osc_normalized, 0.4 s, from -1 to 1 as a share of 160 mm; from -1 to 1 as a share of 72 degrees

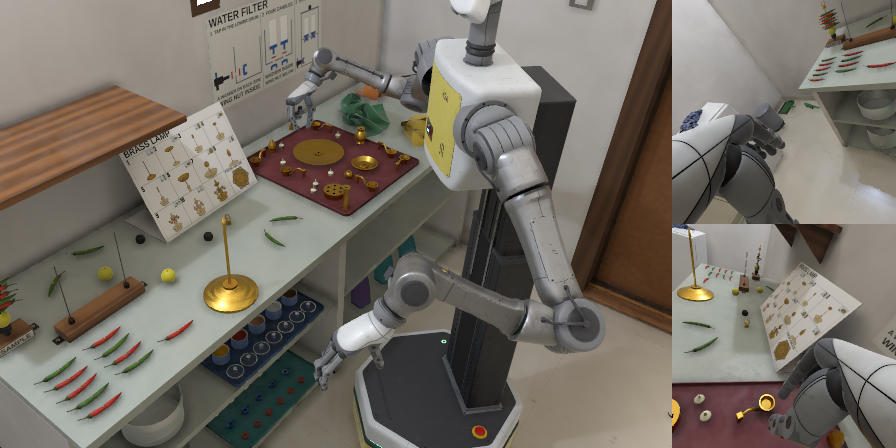R 390 -607 176, -9 27 -96, 97 24 -2, 10, tips 15 31 134, 17 69 135, 7 47 81, -11 44 72. L 421 499 224, 0 0 -100, -99 -17 0, 104, tips 9 10 133, 25 -112 135, 7 -113 135, -11 -113 131. Base. Camera 601 1301 1189, -14 -79 -60, -99 16 2

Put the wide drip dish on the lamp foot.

[-0.279, -0.392, -0.417, 0.069, 0.027, 0.063, 0.79, 0.000, 0.000, 0.000, 0.000, 0.000, 0.000, 0.000, 0.000, 0.000, 0.000, 0.000, 0.000, 0.003, -0.003, 0.000, 0.000, 0.000, 0.000, -1.00, 0.000, 0.000, 0.000, 0.000, 0.000, 0.000, 0.000, 0.000, 0.000, 0.000, 0.000, 0.000, 0.000, 0.000, 0.000]
